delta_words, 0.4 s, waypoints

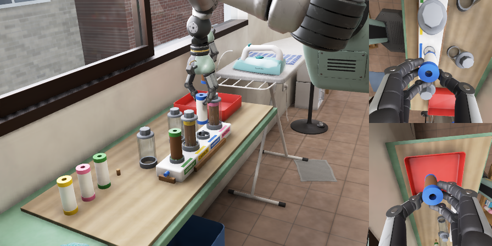R 59 386 1532, 0 100 -1, 87 -1 -49, 26, tips 0 -18 143, 23 22 146, 0 25 147, -23 2 140. L 34 411 1167, 0 100 -1, -88 0 48, 25, tips 0 18 143, 23 -22 147, 0 -24 147, -23 -3 140. Base. Camera 1424, -2 39 92, 100 6 0

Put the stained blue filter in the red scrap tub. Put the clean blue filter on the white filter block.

R right 1 down 54 tipaway 0 close 15t500528486i500477491m500472490r500500500 L right 1 down 14 near 1 tipaway 0 close 15t500471485i500523491m500526490r500500500 B500500500
